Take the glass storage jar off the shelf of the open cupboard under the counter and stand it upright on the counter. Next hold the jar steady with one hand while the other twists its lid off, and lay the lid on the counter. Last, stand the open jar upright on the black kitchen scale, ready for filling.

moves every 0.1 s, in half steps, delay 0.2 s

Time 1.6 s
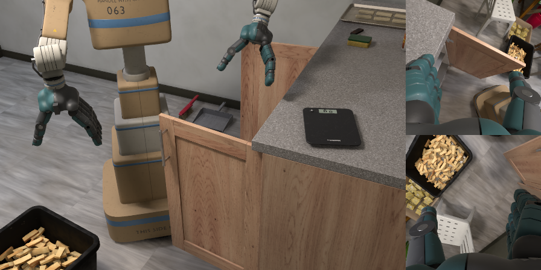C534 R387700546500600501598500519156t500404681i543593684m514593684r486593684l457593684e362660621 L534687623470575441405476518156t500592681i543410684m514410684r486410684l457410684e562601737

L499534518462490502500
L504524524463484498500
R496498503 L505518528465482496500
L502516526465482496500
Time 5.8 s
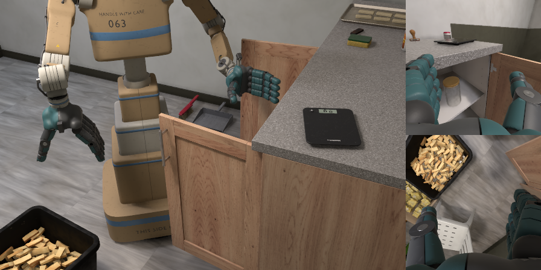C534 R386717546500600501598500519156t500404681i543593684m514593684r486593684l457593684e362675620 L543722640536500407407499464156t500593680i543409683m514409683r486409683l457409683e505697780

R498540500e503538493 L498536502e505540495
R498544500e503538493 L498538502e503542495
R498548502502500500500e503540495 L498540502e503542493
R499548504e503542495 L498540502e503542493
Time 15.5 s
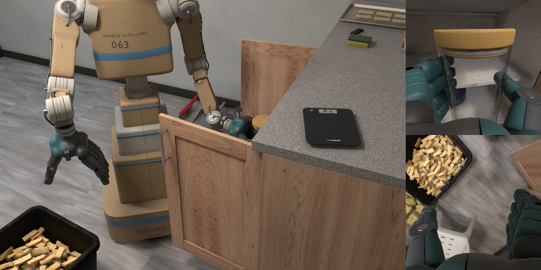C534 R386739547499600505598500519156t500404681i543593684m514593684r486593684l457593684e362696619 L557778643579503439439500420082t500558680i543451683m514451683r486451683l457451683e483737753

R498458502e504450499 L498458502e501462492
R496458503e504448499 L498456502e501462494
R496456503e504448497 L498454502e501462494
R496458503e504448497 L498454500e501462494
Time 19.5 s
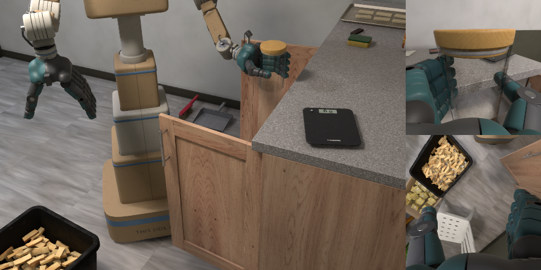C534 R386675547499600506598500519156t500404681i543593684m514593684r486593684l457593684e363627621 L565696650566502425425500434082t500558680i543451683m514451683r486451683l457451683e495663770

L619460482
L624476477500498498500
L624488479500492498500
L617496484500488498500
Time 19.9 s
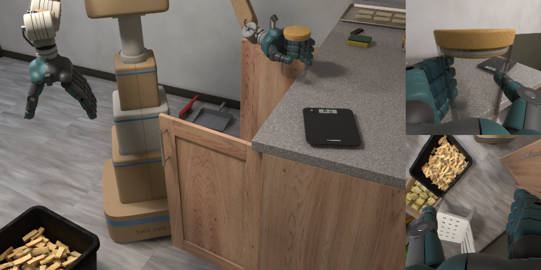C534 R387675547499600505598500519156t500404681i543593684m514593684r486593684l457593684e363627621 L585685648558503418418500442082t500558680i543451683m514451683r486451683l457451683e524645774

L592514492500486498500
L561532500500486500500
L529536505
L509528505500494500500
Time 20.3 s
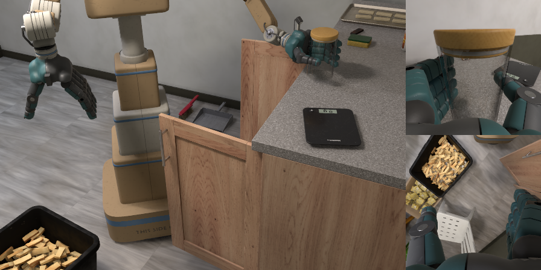C534 R386675547499600505598500519156t500404681i543593684m514593684r486593684l457593684e363627621 L611687644562502422422501438082t500558680i543451683m514451683r486451683l457451683e535643761

L499520504
L496514503
hold
L498502502
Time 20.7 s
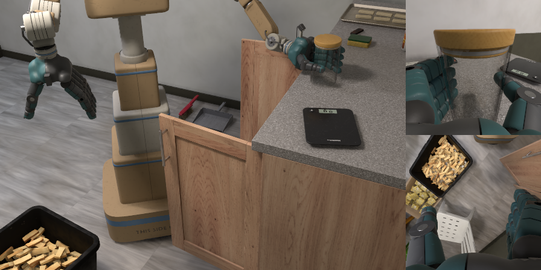C534 R386675547499600505598500519156t500404681i543593684m514593684r486593684l457593684e363627621 L613694644565502424424500435082t500558680i543451683m514451683r486451683l457451683e533648756

hold
hold
L498498502t500480498i500509499m500509499r500509499l500509499
L496496503t500493500i500503500m500503500r500503500l500503500
L496494503500500498500t500501500i500499500m500499500r500499500l500499500
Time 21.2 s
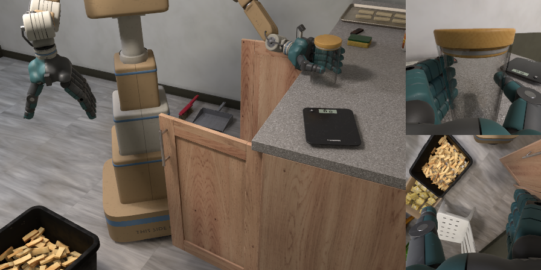C534 R386675547499600505598500519156t500404681i543593684m514593684r486593684l457593684e363627621 L613694644565502424424500435082t500558680i543451683m514451683r486451683l457451683e533649755

Lt500501500i500499500m500499500r500499500l500499500
Lt500501500i500498500m500498500r500498500l500498500
Lt500502500i500498500m500498500r500498500l500498500
Lt500505500i500493500m500493500r500493500l500493500
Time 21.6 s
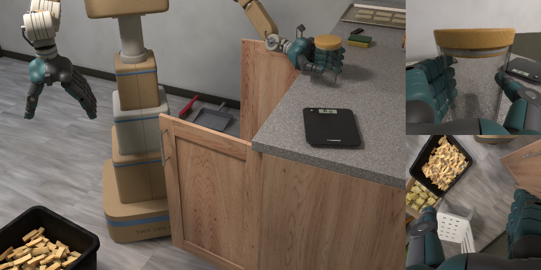C534 R386675547499600505598500519156t500404681i543593684m514593684r486593684l457593684e363627621 L613694644565502424424501435087t500561680i543448683m514448683r486448683l457448683e532649756

L496494503t500512500i500485500m500486500r500486500l500486500
L488494512t500515500i500482500m500483500r500483500l500483500
L478494526t500517500i500482500m500482500r500482500l500482500
L459490548t500517500i500485500m500485500r500486500l500485500
L444486562t500517501i500483500m500483500r500483500l500483500
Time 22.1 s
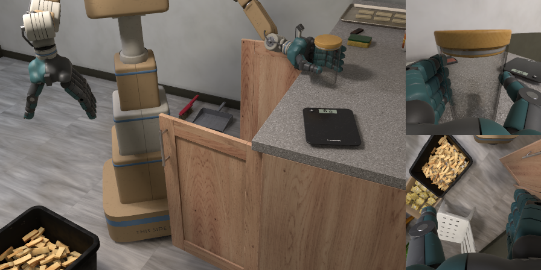C534 R386675547499600505598500519156t500404681i543593684m514593684r486593684l457593684e363627621 L612693645565502424424501435112t500571680i543433684m514433684r486433684l457433684e532649757

L444482564500502500500t500516500i500485500m500485500r500485500l500485500
L458474550502506500500t500509500i500489500m500489500r500489500l500489500
L484456523508516497500t500505500i500494500m500494500r500494500l500494500
L508440497513524496500t500502500
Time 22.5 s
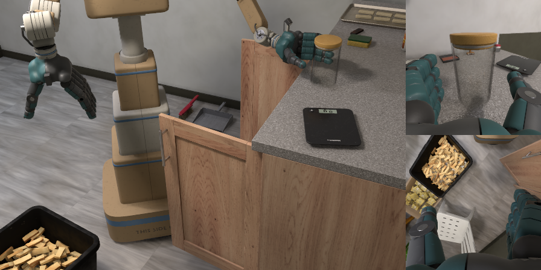C534 R386675547499600505598500519156t500404681i543593684m514593684r486593684l457593684e363627621 L601691658565503424424501435151t500590681i543414684m514414684r486414684l457414684e528644770

L526422471523530494500
L535412453531534493500
L536412429539534491500
L535418409543532491500
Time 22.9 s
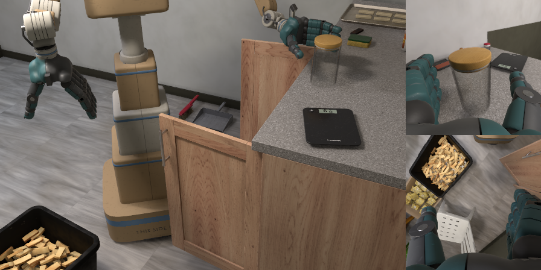C534 R387675547499600505598500519156t500404681i543593684m514593684r486593684l457593684e363627621 L604678656550512414413511451156t500594680i543410684m514410684r486410684l457410684e540625775

L533430395545524490500
L530448393545516492500
L524472415546508498500
L523494447549500504500
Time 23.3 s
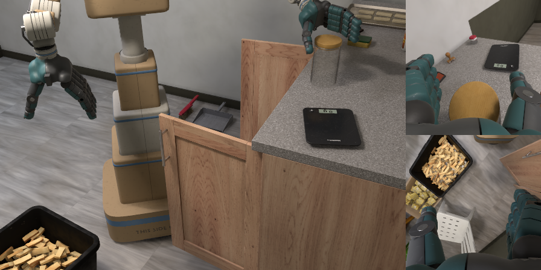C534 R386675547499600505598500519156t500404681i543593684m514593684r486593684l457593684e363627621 L613664635532539414407528478156t500594680i543410684m514410684r486410684l457410684e558595758

L523506480552492509500
L508506501552490517500
L498494523553484523500
L489482540553480527500
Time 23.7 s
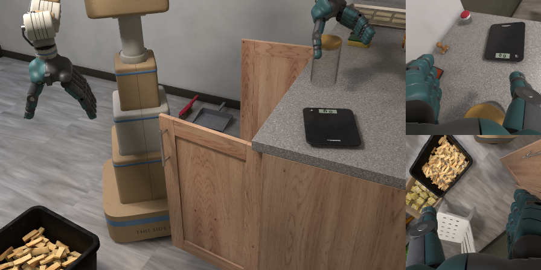C534 R386675547499600505598500519156t500404681i543593684m514593684r486593684l457593684e363627621 L618664624529570435405529488156t500594680i543410684m514410684r486410684l457410684e562599743

L480472558554476533500
L471466570553474536500
L469464568546476533500
L470468562539480528500
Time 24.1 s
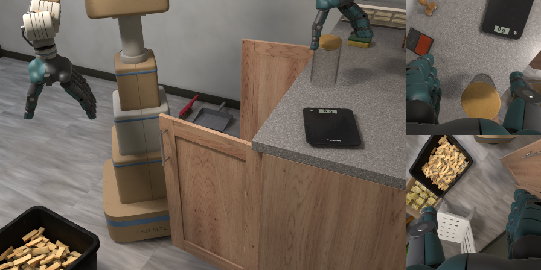C534 R386675547499600505598500519156t500404681i543593684m514593684r486593684l457593684e363627621 L616661634518594472403512481156t500594680i543410684m514410684r486410684l457410684e563602729

L473476545528488520500
L478486528517492513500
L489494516509496507500
L493496507
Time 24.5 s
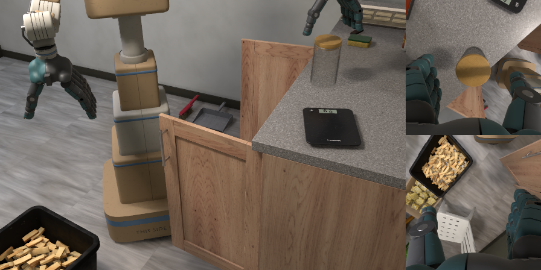C534 R386675547499600505598500519156t500404681i543593684m514593684r486593684l457593684e363627621 L611655645502600497405501469156t500594680i543410684m514410684r486410684l457410684e563602717

hold
hold
hold
hold
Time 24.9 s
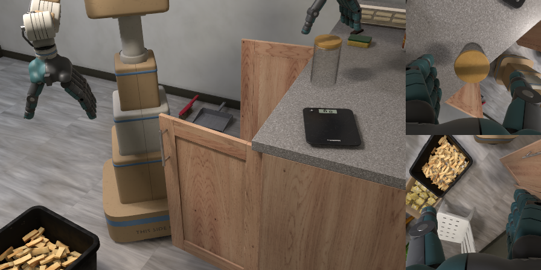C534 R386675547499600505598500519156t500404681i543593684m514593684r486593684l457593684e363627621 L610655646500600500405500468156t500594680i543410684m514410684r486410684l457410684e563602715

L495508505t500495500i500505500m500505500r500505500l500505500
L495520507498500498500t500489500i500510500m500510500r500510500l500510500
L495540507t500488500i500511500m500511500r500511500l500511500
L495554507t500489500i500511500m500511500r500511500l500511500
L493564507t500490500i500511500m500511500r500511500l500511500
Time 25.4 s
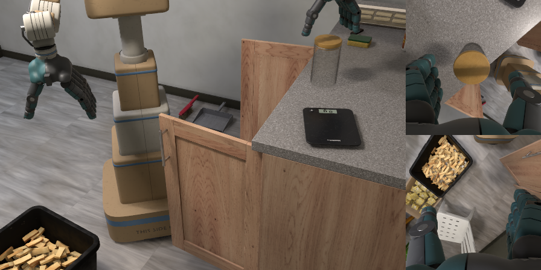C534 R386675547499600505598500519156t500404681i543593684m514593684r486593684l457593684e363627621 L610658646500600500405500468149t500590681i543414684m514414684r486414684l457414684e563604716

L495560507500500500500t500490500i500511500m500511500r500511500l500511500
L495546507t500490500i500511500m500511500r500511500l500511500
L495526505t500490500i500511500m500511500r500511500l500511500
L495508505t500490500i500511500m500511500r500511500l500511500
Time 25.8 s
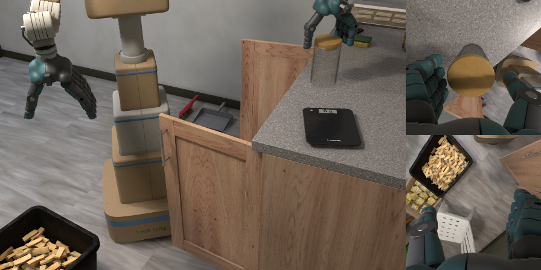C534 R386675547499600505598500519156t500404681i543593684m514593684r486593684l457593684e363627621 L610670647500600500405500469126t500578681i543427684m514427684r486427684l457427684e561610717

Lt500490500i500511500m500511500r500511500l500511500
Lt500490500i500511500m500497500r500511500l500511500
L496496503t500490500i500511500r500511500l500511500
Lt500503500i500511500r500511500l500511500
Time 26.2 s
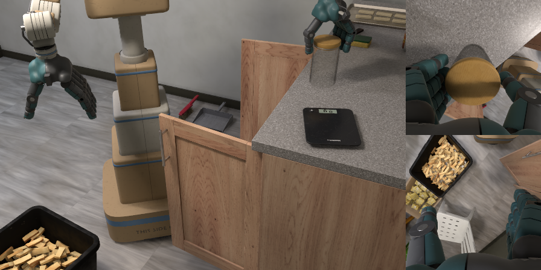C534 R386675547499600505598500519156t500404681i543593684m514593684r486593684l457593684e363627621 L609676648500600500405500469100t500567681i543441684m514441684r486441684l457441684e561612717

Lt500503499i500511499r500511499l500511499
Li500511499r500499499l500511499
Li500511499l500511499
Li500512500l500512500
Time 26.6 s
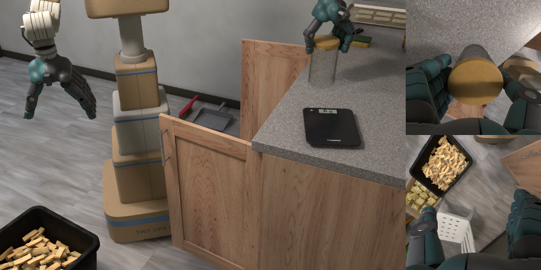C534 R386675547499600505598500519156t500404681i543593684m514593684r486593684l457593684e363627621 L609676647500600500405500469094t500567681i543446684m514446684r486446684l457446684e561612717

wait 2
L497494505
L497486505i500500499m500500499r500500499l500500499
L497478505t500488501i500504499m500504499r500504499l500504499
L496472503t500477500i500508499m500508499r500508499l500508499
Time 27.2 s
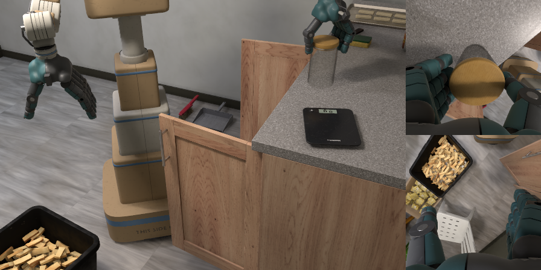C534 R386675547499600505598500519156t500404681i543593684m514593684r486593684l457593684e363627621 L609676647500600500405500469095t500568680i543448684m514448684r486448684l457448684e561612717

L496470503t500470499i500511499m500511499r500511499l500511499
L497474505m500512499r500511499
Lt500472498i500512499m500513499r500513499l500512499
hold
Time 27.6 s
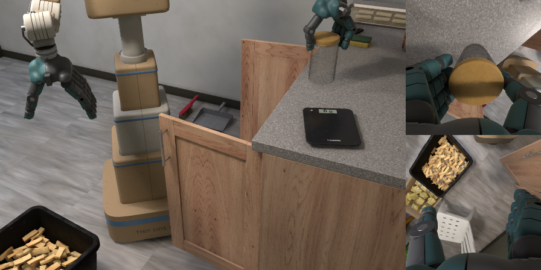C534 R386675547499600505598500519156t500404681i543593684m514593684r486593684l457593684e363627621 L609672647500600500405500469091t500565680i543448683m514448683r486448683l457448683e561611717

hold
hold
hold
L493492505
hold
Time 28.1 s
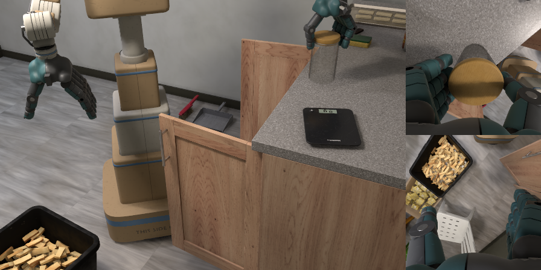C534 R386675547499600505598500519156t500404681i543593684m514593684r486593684l457593684e363627621 L610671648500600500405500469091t500565680i543448683m514448683r486448683l457448683e562610717

hold
hold
Rt500501500i500499500m500499500r500499500l500499500 L491488495498500500500
Rt500507503i500497501m500497501r500497501l500497501 L481484485498500502500
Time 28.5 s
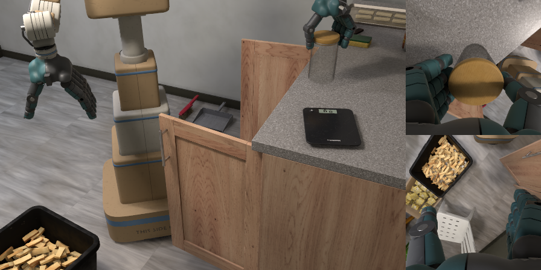C534 R386675547499600505598500519156t500404681i543593684m514593684r486593684l457593684e363627621 L609671648500600500405500469091t500565680i543448683m514448683r486448683l457448683e562610718

Rt500502501i500499500m500499500r500499500l500499500 L468480469497500505500
Rt500508503i500497501m500497501r500497501l500497501 L456478455497498507500
Rt500499498i500499499m500499499r500499499l500499499 L442478437495498509500
Rt500502501i500499500m500499500r500499500l500499500 L430484423494498513500
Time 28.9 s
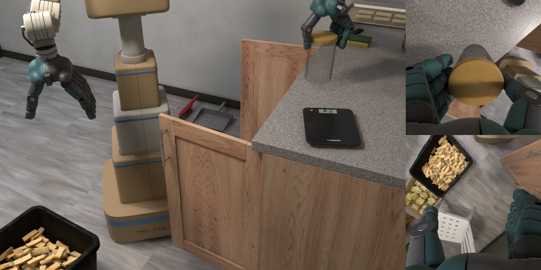C534 R386675547499600505598500519156t500407682i543591684m514591684r486591684l457591684e363627621 L605669642498600498405497468091t500565680i543448683m514448683r486448683l457448683e561611715

Rt500508503i500497501m500497501r500497501l500497501 L423490418493498515500
Rt500497499i500501500m500501500r500501500l500501500 L421492418494498515500
L419494421494498515500
Rt500495497 L415494421494500513500
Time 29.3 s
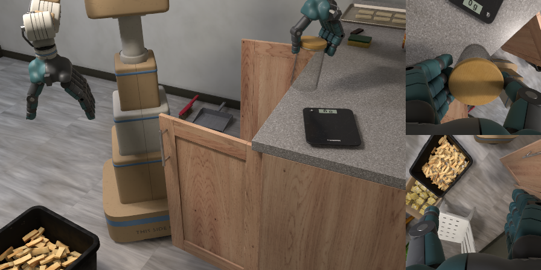C534 R386675547499600505598500519151t500411683i543589684m514589684r486589684l457589684e363627621 L590667625488599495407487467091t500565680i543448683m514448683r486448683l457448683e558615703

L414496423496500513500
R499496504500500498500 L412494424498498513500
R505498505499506494500 L410496426498498511500
R515498507500512490500 L410494426497500509500
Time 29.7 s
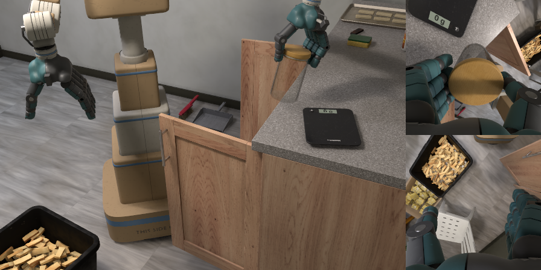C534 R386675547499600505598500519156t500407681i543590684m514590684r486590684l457590684e363628622 L572668607478597493409477467091t500565680i543448683m514448683r486448683l457448683e551620688

R535500512503524481500 L409494430499500508500
R553502515505534471500 L405492431499498508500
R570504518512546461500 L403492433499498506500
R585504520516558453500 L402490436499500504500
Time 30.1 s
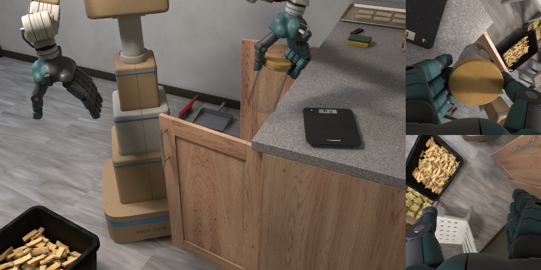C534 R393676548510599506599489505156t500407681i543590684m514590684r486590684l457590684e362629622 L552668590472596493410471466091t500565680i543448683m514448683r486448683l457448683e541622673

R593504523521564448500 L400488438501500504500
R594504525527564445500 L398486440
R593500523531562444500 L395484445500500502500
R589500521535562443500 L394484449
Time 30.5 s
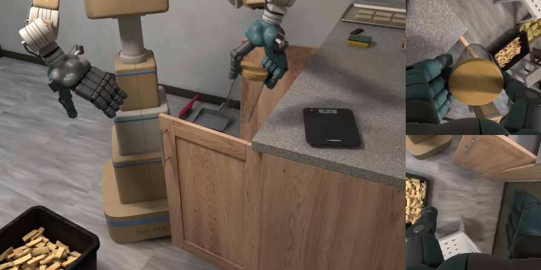C534 R412677551546589506583460460156t500407681i543590684m514590684r486590684l457590684e359635626 L531667575469595494412469465091t500565680i543448683m514448683r486448683l457448683e528622660

R585500522539560445500 L392482452
R581502523541558444500 L393480455500498500500
R580502519543554444500 L393478457
R578506515543552446500 L394478461
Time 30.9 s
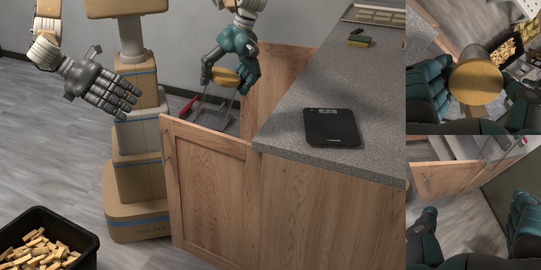C534 R432677555577563498536453419156t500407681i543590684m514590684r486590684l457590684e358646635 L508665563469595495412469465091t500565680i543448683m514448683r486448683l457448683e514620649

R570508508539546455500 L407480469498500498500
R560510504532538464500 L425482478
R543506501522526474500 L449486488496500499500
R526504500513516483500 L469488497
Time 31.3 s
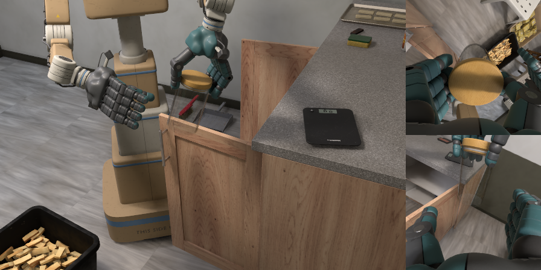C534 R448679556591536481489477403156t500407681i543590684m514590684r486590684l457590684e362658648 L487662554471596495411471464091t500565680i543448683m514448683r486448683l457448683e500615641

R510502500 L488492502
hold
R499496504 L499494506
hold
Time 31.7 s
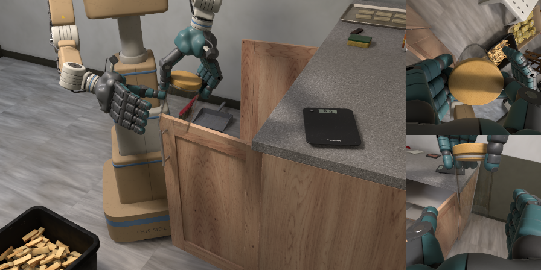C534 R453681555592529475478487403156t500407681i543590684m514590684r486590684l457590684e366660652 L481661552472596494411471465091t500565680i543448683m514448683r486448683l457448683e495614639

hold
hold
R499494504
R499492506
hold
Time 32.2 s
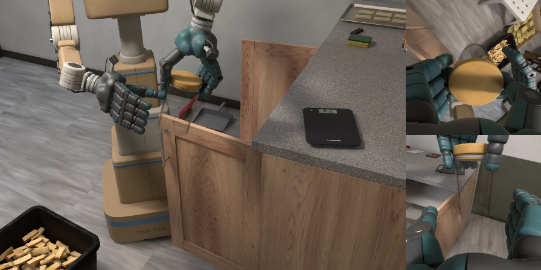C534 R453680555592529475478487403156t500407681i543590684m514590684r486590684l457590684e366660652 L481661552471596493411471465091t500565680i543448683m514448683r486448683l457448683e495614639

hold
hold
R506498501t500505500i500495500m500495500r500495500l500495500
R516500499t500511500i500490500m500490500r500490500l500490500
R533504492t500511499i500489499m500489499r500489499l500489499
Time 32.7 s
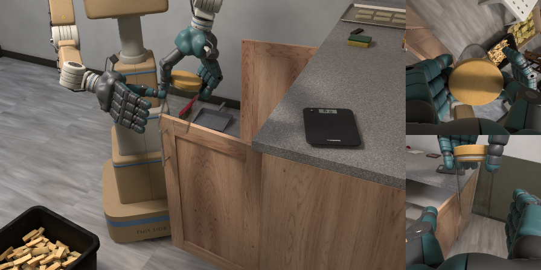C534 R453680556592529475478487403156t500407681i543590684m514590684r486590684l457590684e366661653 L481661552471596493411471465091t500565680i543448683m514448683r486448683l457448683e495614639

R547510488500502500500t500510499i500490499m500490499r500490499l500490499
R556512486t500510499i500490499m500490499r500490499l500490499
R558512486t500511500i500488500m500488500r500488500l500488500
R555510487t500512500i500488500m500488500r500488500l500488500
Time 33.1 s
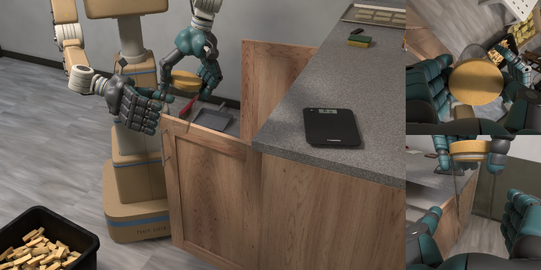C534 R462683553592528475477487403133t500419681i543577683m514577683r486577683l457577683e371658650 L481661552471596493411471465091t500565680i543448683m514448683r486448683l457448683e495614639

R547510488t500512500i500487500m500487500r500487500l500487500
R532504495t500512500i500488500m500488500r500488500l500488500
R518500499t500512500i500488500m500488500r500488500l500488500
Rt500512500i500488500m500488500r500488500l500488500
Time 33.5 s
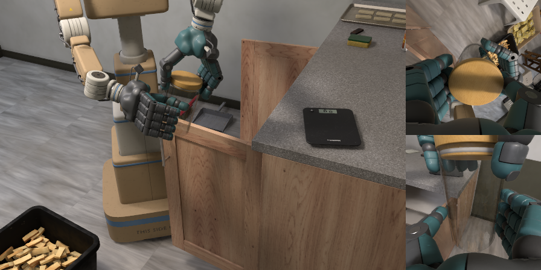C534 R474686549592528475478487403106t500431680i543563683m514563683r486563683l457563683e379650643 L481661552471596493411471465091t500565680i543448683m514448683r486448683l457448683e495614639

Rt500512500i500488500m500488500r500488500l500488500 L495492507
Rt500499500i500488500m500499500r500501500l500501500
Rt500506500i500499500m500499500r500499500l500499500
Rt500517500i500496500m500496500r500496500l500496500
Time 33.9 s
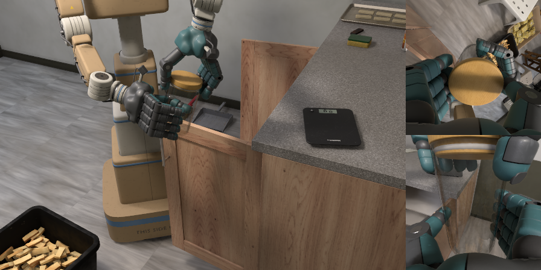C534 R475687548592529474477487404089t500438680i543553684m514553684r486553684l457553684e381648641 L481661552471596493411471465091t500565680i543448683m514448683r486448683l457448683e495614639

Rt500528497i500491499m500491499r500491499l500491499
Rt500529497i500489499m500489499r500489499l500489499
Rt500528497i500488499m500488499r500488499l500488499
R497492507
L497494509500500500500
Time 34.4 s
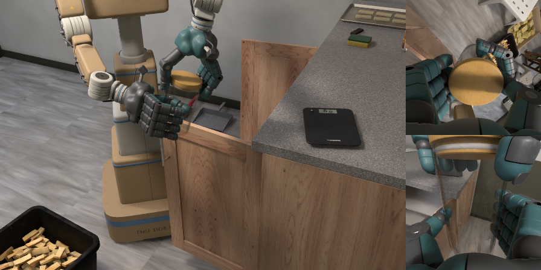C534 R476687548592529474477486404087t500440680i543553684m514553684r486553684l457553684e382648641 L481661552471596494411471464091t500565680i543448683m514448683r486448683l457448683e495614639

L497496507t500480499i500509499m500510499r500510499l500509499
Lt500493500i500503500m500503500r500503500l500503500
Lt500501500i500499500m500499500r500499500l500499500
Lt500501500i500498500m500498500r500498500l500498500
Lt500501500i500498500m500498500r500498500l500498500
Lt500502500i500498500m500498500r500498500l500498500
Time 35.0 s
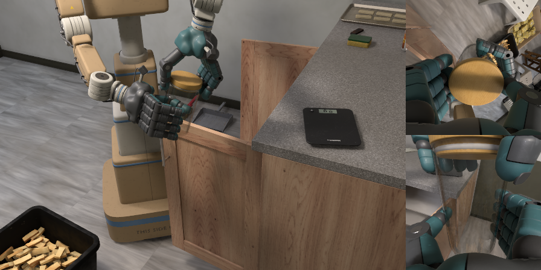C534 R476687548592529474477487404087t500440680i543553684m514553684r486553684l457553684e382648641 L481661552471596494411471464094t500567680i543447683m514447684r486447683l457447683e495614639

L495494509t500505500i500493500m500493500r500493500l500493500
L495484507t500512500i500485500m500483499r500485500l500485500
L495474505i500485500m500483500r500485500l500485500
L495470505t500506500m500489500
L495472505t500501500
